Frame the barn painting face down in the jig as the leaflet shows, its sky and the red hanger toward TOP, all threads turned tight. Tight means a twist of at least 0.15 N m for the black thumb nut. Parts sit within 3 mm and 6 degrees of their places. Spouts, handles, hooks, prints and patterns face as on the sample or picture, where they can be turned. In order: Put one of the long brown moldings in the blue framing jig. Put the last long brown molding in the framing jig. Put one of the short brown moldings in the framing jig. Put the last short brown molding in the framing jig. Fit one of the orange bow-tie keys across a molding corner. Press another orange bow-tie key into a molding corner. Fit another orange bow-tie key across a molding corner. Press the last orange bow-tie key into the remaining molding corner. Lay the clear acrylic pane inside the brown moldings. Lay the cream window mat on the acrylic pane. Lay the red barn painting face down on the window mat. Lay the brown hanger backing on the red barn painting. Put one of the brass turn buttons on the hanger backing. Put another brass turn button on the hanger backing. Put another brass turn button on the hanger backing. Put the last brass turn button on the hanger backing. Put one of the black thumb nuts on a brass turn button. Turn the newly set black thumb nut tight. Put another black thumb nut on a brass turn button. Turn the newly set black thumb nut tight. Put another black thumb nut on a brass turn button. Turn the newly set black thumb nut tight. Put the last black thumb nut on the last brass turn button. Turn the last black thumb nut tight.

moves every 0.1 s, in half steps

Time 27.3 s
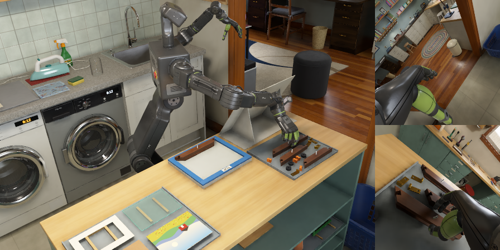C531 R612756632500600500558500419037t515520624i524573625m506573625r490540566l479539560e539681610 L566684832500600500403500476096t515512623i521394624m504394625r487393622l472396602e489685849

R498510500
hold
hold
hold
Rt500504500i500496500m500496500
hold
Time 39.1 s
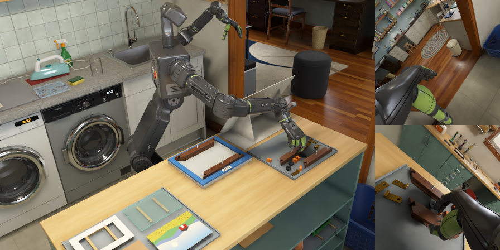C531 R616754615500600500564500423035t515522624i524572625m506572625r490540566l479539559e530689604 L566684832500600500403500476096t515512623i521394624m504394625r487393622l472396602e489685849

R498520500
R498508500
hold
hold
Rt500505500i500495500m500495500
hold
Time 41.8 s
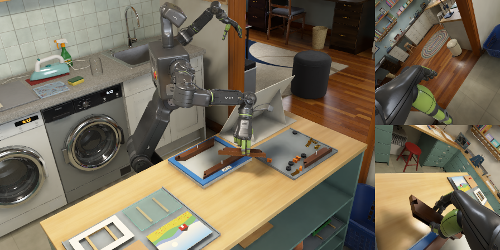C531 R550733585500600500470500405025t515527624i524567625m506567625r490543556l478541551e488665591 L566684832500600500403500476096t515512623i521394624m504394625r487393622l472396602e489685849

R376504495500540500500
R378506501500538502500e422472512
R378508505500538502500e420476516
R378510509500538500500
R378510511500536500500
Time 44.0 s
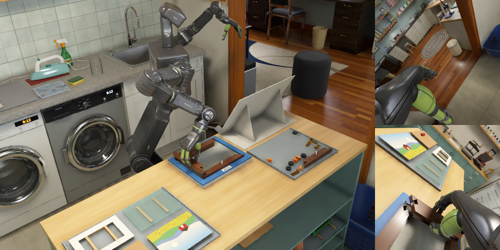C531 R493746589500600500422500438025t515527624i524567625m506567625r490543556l478541551e452654601 L566684832500600500403500476096t515512623i521394624m504394625r487393622l472396602e489685849

R502510500500504500500
R502522498
R502522500500504500500t503517495
R504516504
R504512504498500498500
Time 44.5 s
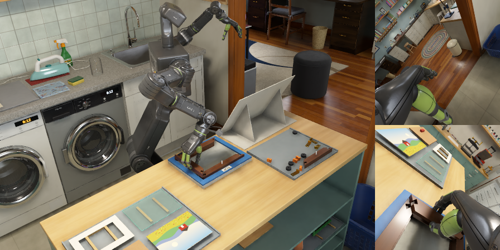C531 R494751589500600500420500440025t516527624i524567625m506567625r490543556l478541551e455656599 L566684832500600500403500476096t515512623i521394624m504394625r487393622l472396602e489685849

R502510502
R500506504500498500500
R498504506502496502500
R500506504504498504500
R502508500506500504500
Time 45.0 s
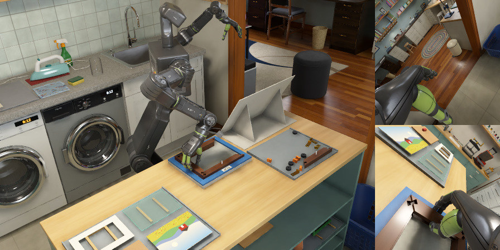C531 R494754590499600501421499439025t516527624i524567626m506567625r490543556l478541551e457657598 L566684832500600500403500476096t515512623i521394624m504394625r487393622l472396602e489685849

R502508498
R500506498
hold
R500500500
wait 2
Rt501513497i499492498m500493498
Rt500504499i500497499m500498499
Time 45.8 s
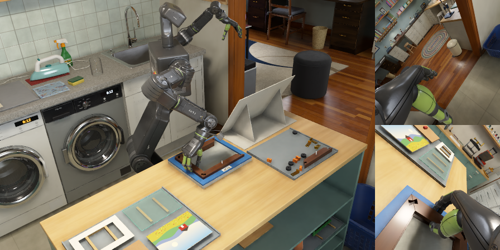C531 R494755589498600502421500439025t516527624i524567626m506567625r490543556l478541551e458658597 L566684832500600500403500476096t515512623i521394624m504394625r487393622l472396602e489685849

Rt500499500i500501500m500501500
Rt500497500i500503500m500503500
Rt500495500i500505500m500505500
Rt500494500i500506500m500505500r500500503l500499501
Rt500496500i500504500r500499504l500498505
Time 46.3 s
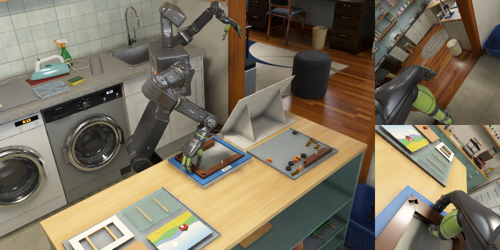C531 R494755589498600502421500439037t515521624i524573626m506573626r490543557l478541552e458658597 L566684832500600500403500476096t515512623i521394624m504394625r487393622l472396602e489685849

Rt500499500i500501500m500501500r500498507l500499504
R498496500r500499504
R498476500r500501503l501500502
R502452502r500500502e474486515
R520428501500496500500l500500502e476484515
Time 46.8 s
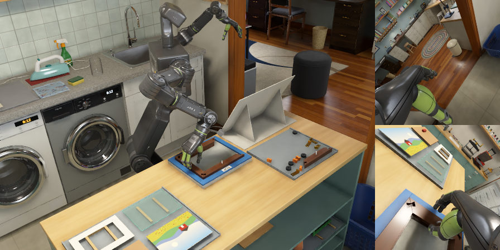C531 R494748589498600502421500439038t515521624i524574626m507574626r490541564l479540557e456656599 L566684832500600500403500476096t515512623i521394624m504394625r487393622l472396602e489685849

R542418499500488500500r500500502l500500502e492484508
R576438494500478500500r500500502e530496489
R606468493500470500500r500499501e563516470
R620486493500468500500r500499501l500500501e579528464
R620488491500468500500
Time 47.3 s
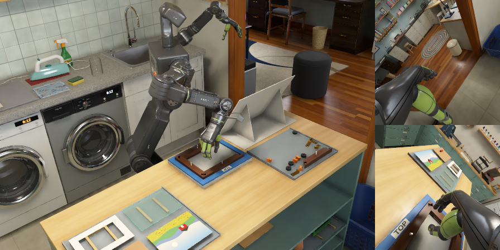C531 R518737588498600502437500422038t515521624i524574626m507574626r490540566l478540559e465657595 L566684832500600500403500476096t515512623i521394624m504394625r487393622l472396602e489685849

R620488493500466500500
R616488497500466498500
R616488501500464498500l501499500
R616490501498464498500
R616492503498464498500
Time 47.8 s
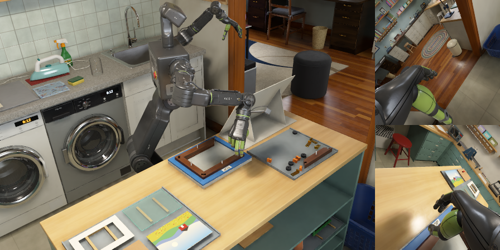C531 R547734587497600501463500407038t515521624i524574626m507574626r490540566l479539559e487665591 L566684832500600500403500476096t515512623i521394624m504394625r487393622l472396602e489685849

R616494505500464498500
R616496507500464498500
R616496509500464496500
R614498513500462496500
R614500515498462496500
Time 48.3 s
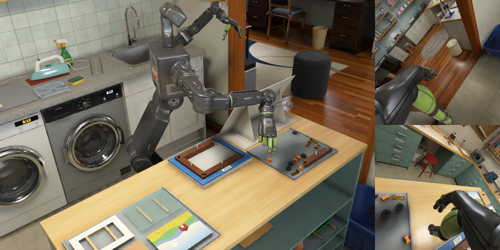C531 R582734589498600501499501400038t515521624i524574626m507574626r490540566l479539559e508675593 L567684832500600500403500476096t515512623i521394624m504394625r487393622l472396602e489685849

R614502517498460498500
R615504519500460498500
R613506523500460496500e573524534
R613508525500460496500
R613508527500460496500
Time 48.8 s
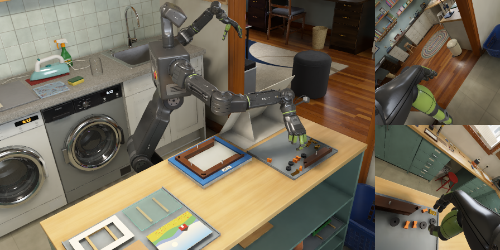C531 R613736595498600501535501406038t515521624i524574626m507574626r490540566l479539559e527683602 L566684832500600500403500476096t515512623i521394624m504394625r487393622l472396602e489685849

R609516529500460496500
R601526529498462496500
R587536526498466496500
R554540517500478498500
R520538505
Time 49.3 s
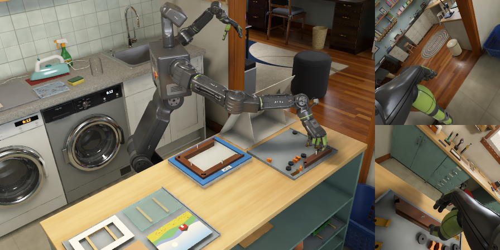C531 R635745602499600500559501419038t515521624i524574626m507574626r490540566l479539559e543689615 L567684832500600500403500476096t515512623i521394624m504394625r487393622l472396602e489685849

R502522498
hold
hold
hold
R498498502
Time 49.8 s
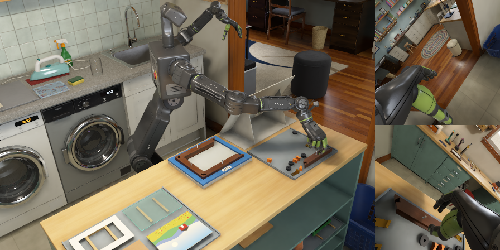C531 R635748601499600500559501419038t515521624i524574626m506574626r490540566l479539559e544690616 L566684832500600500403500476096t515512623i521394624m504394625r487393622l472396602e489685849

hold
R496498502
hold
hold
R496496500
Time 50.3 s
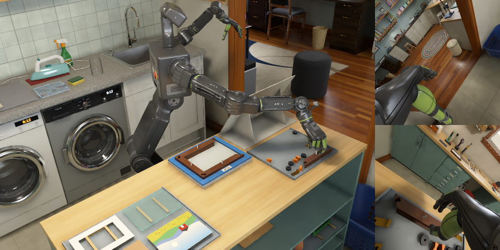C531 R635748602499600500559501419038t515521624i524574626m507574626r490540566l479539559e543690616 L566684832500600500403500476096t515512623i521394624m504394625r487393622l472396602e489685849

hold
hold
R498512502500498498500
R498526502
R496534502
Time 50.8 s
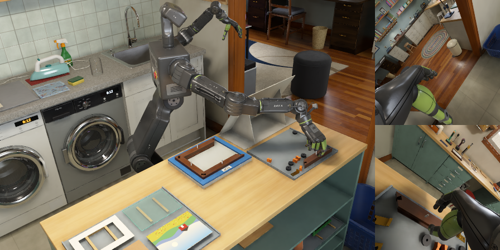C531 R635752602500600500560500420038t515521624i524574626m507574626r490540566l479539559e543692616 L566684832500600500403500476096t515512623i521394624m504394625r487393622l472396602e489685849

R498532502
R498528500
R498520500
R496510500
hold
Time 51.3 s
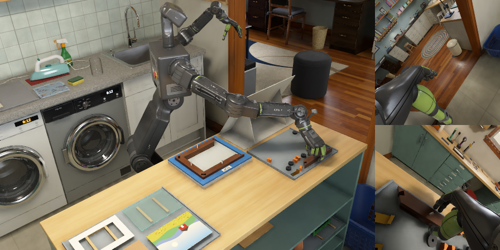C531 R635758602500600500560500420038t515521624i524574626m507574626r490540566l479539559e544695618 L566684832500600500403500476096t515512623i521394624m504394625r487393622l472396602e489685849

hold
hold
R498496502
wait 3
Rt500505500i500494500m500494500
hold
Ri500494500m500494500
Rt500504500i500494500m500494500
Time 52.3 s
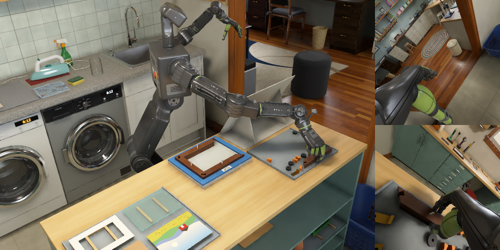C531 R635758602500600500560500420029t515525624i524568626m507568626r490540566l479539559e544695618 L566684832500600500403500476096t515512623i521394624m504394625r487393622l472396602e489685849

Rt500499500i500496500m500499500
Rt500506499i499497499m500497499r500500499
R498496500t501514496i499495498m499495497r500500497l500500498
Rt501519495i499493498m499493497
R498482502r500500497l501500497e500486498
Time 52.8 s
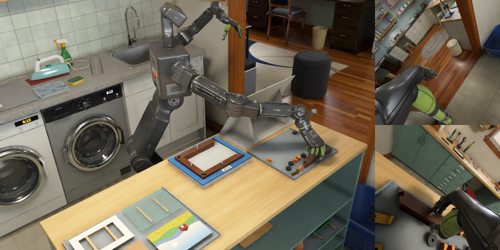C531 R635758602500600500560500420026t515526624i524566625m506566625r490540564l479539558e544695618 L566684832500600500403500476096t515512623i521394624m504394625r487393622l472396602e489685849

R496458502i499491498m500491497r500500497
R494430494500496500500l501501497
R490404482500488500500r500500497
R485406462500476500500
R476438441500462500500r499500497l500500498
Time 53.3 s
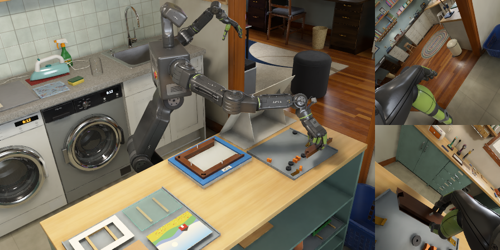C531 R634740598500600500567500426025t515526624i524566626m506566625r491540560l480540554e539687611 L566684832500600500403500476096t515512623i521394624m504394625r487393622l472396602e489685849

R468468433500452500500
R458480439500448500500
R449482455500448500500r500501498l500501499
R435484472500448500500
R422488490500448500500
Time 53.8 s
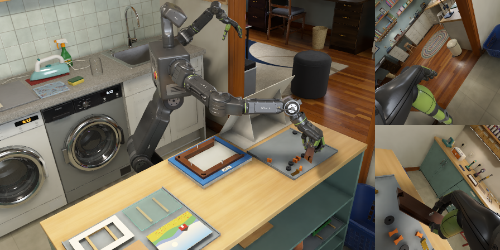C531 R622735584500600500593500464025t515526624i524566626m506566625r490541557l479541552e523682599 L567684832500600500403500476096t515512623i521394624m504394625r487393622l472396602e489685849

R408490506500450500500r500502499l500501499
R399494523500450500500
R389500537502450500500
R385502549502454500500e404448485
R385504557502458502500e408458492
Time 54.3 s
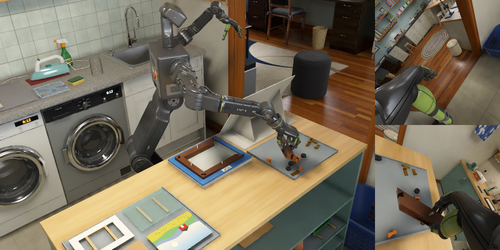C531 R598734588501600499600499504025t515526624i524566626m506566625r490542556l478542551e497668591 L566684832500600500403500476096t515512623i521394624m504394625r487393622l472396602e489685849

R386508563502460502500e414466498
R390508567502464502500e416472502
R392510571500468502500
R392510573500468502500
R392510575502470502500
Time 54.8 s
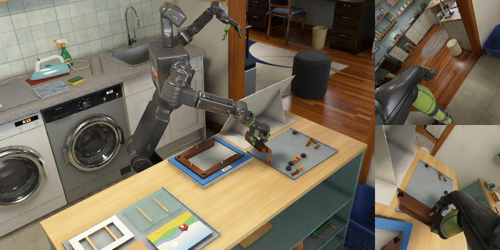C531 R566737607501600499592500539025t515526624i524566626m506566625r490542556l478542551e475660592 L567684832500600500403500476096t515512623i521394624m504394625r487393622l472396602e489685849

R394510575502470502500
R398514573502472502500
R402522571502474502500
R423534556500480502500
R457542531500488502500
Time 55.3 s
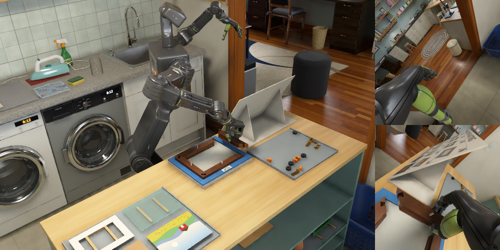C531 R541742625501600499581500559025t515526624i524566626m506566625r490542556l478542551e458658597 L566684832500600500403500476096t515512623i521394624m504394625r487393622l472396602e489685849

R484536512
R496518504
hold
hold
R498496500500498500500
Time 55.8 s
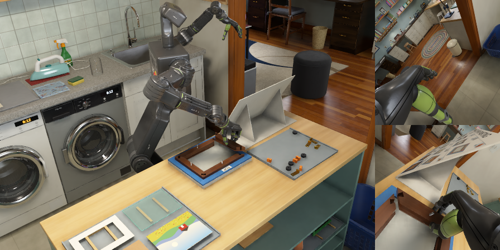C531 R539747626500600500579500561025t515526624i524566626m506566625r490542556l478542551e459659597 L566684832500600500403500476096t515512623i521394624m504394625r487393622l472396602e489685849

hold
R500498500
R500504500502502504500
R500514500506502508500t502517495i498491497m500492497
R500520500508502508500
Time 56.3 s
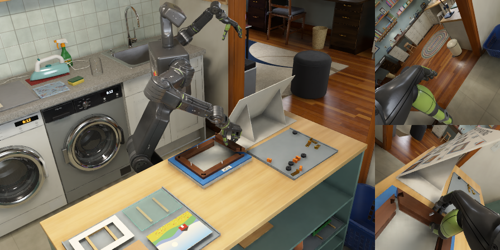C531 R539748626497600502579501561025t515526624i524566626m507566625r490542556l478542551e461660596 L566684832500600500403500476096t515512623i521394624m504394625r487393622l472396602e489685849

R498518498506502504500
R496514496504502502500
R496512496
R496508498500498500500
R500504498500496500500
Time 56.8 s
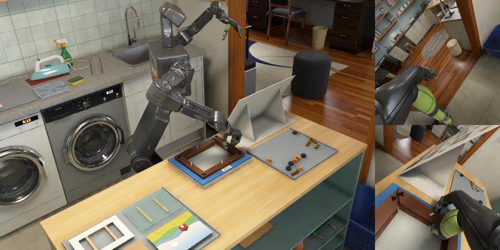C531 R539753625495600505580501560025t515526624i523566625m507566625r490542556l478542551e462663595 L566684832500600500403500476096t515512623i521394624m504394625r487393622l472396602e489685849

R500504500498496498500
R498506500494498496500
R498506502494500496500
R498506504
R498504502
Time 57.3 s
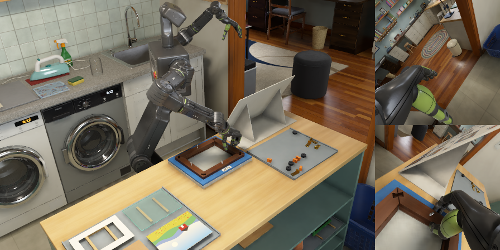C531 R539754626497600502579501562025t515526624i523566625m507566625r490542556l478542551e463663595 L566684832500600500403500476096t515512623i521394624m504394625r487393622l472396602e489685849

hold
hold
R500498502
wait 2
Rt501509498i500496499m499496499
Rt500501500i500500501m500499500
Rt500498500i500502500m500502500
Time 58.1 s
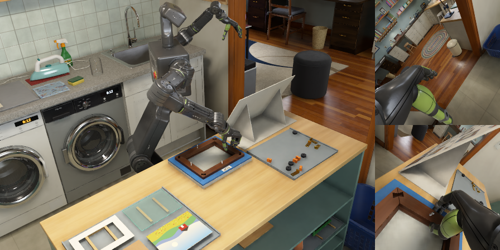C531 R539755626497600502579501562026t515525624i524566626m506566625r490542556l478542551e463663595 L566684832500600500403500476096t515512623i521394624m504394625r487393622l472396602e489685849

Rt500496500i500504500m501504500
Rt500495500i500507500m500507500r500499502l500499501
Ri500506500r500497503l501497503
Rt500499500r500498506l500498505
Rl500499503
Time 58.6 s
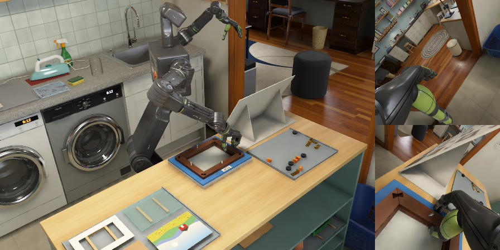C531 R539755626497600502579501562039t515519624i524573626m507573625r490540559l479539553e463663594 L566684832500600500403500476096t515512623i521394624m504394625r487393622l472396602e489685849

R498490500r500500503l500500502
R498474500r500500502l501500502
R498454500r500500502
R498438500r500500502
R498436502r500500502l500500502
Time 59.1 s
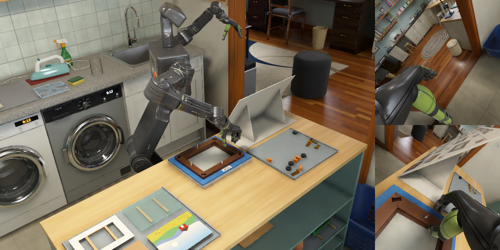C531 R539746626497600502579501562039t515520624i524574626m507574625r490540564l479539557e459660597 L566684832500600500403500476096t515512623i521394624m504394625r487393622l472396602e489685849

R500450500
R500470500r500500501l500500502
hold
hold
hold
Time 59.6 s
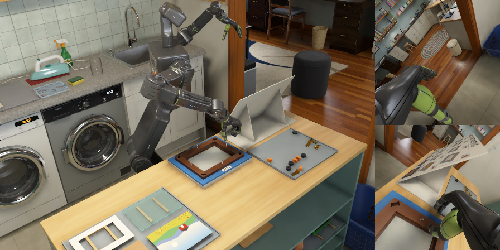C531 R539739626497600502579501562039t515520624i524574626m507574625r490540566l479539560e456658598 L566684832500600500403500476096t515512623i521394624m504394625r487393622l472396602e489685849

hold
hold
R500500500
R500500498
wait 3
Rt500499500i500501500m500499500
Rt500493502i499509502m499490495
